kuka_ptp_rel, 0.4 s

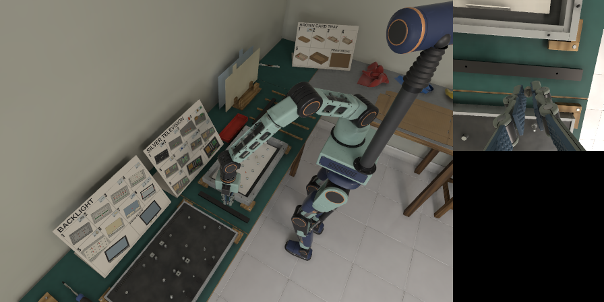R joints -59 56 -6 80 8 44 120, 364 477 94, -1 0 -100, -94 -33 1, 11. Torso joints 444. Base. Camera 15 1049 1226, 34 -55 -76, -84 -54 0

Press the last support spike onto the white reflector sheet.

PTP_REL {A1 0.05, A2 -0.07, A3 0.03, A4 0.10, A5 0.01, A6 -0.05, A7 -0.06}
GRIP(0.0)
SET_base({forward 3.2, left -8.0, turn_left 0.22})
